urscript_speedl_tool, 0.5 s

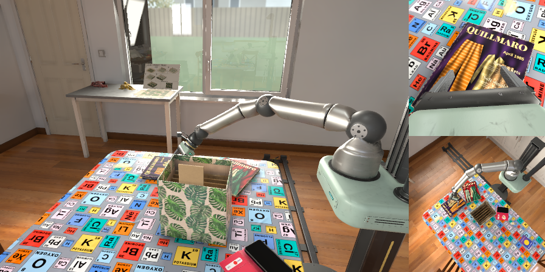R -153 658 1115, -63 74 -23, -34 0 94, 109. Base. Camera 691, 0 40 91, 100 0 0

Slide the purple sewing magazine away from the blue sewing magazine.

speedl(in_tool([0.092, -0.079, 0.094, -0.02, 0.01, -0.04]), a=5)
rq_move(1)
set_base([0.000, 0.000, 0.000])
